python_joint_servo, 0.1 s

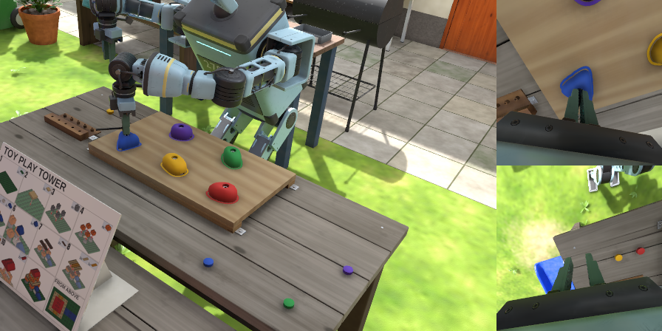R joints 125 75 -73 129 103 -104 56, 382 -337 955, 0 0 -100, -1 100 0, 25. L joints 122 11 -84 68 88 -96 27, 602 49 893, 0 -1 -100, 49 87 -1, 5. Torso joints 335. Base. Camera 1432 1190 1684, -66 -52 -54, -66 75 9
right.servo_j([2.175, 1.303, -1.282, 2.250, 1.793, -1.821, 0.971])
right.gripper.move(0.025)
left.servo_j([2.132, 0.200, -1.463, 1.189, 1.537, -1.668, 0.478])
left.gripper.move(0.005)
torso.move(0.335)
base.move(0.000, 0.000, 0.000)

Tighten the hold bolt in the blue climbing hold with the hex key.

right.servo_j([2.172, 1.303, -1.285, 2.250, 1.790, -1.818, 0.970])
left.servo_j([2.132, 0.203, -1.474, 1.197, 1.536, -1.658, 0.248])
left.gripper.move(0.000)
torso.move(0.336)
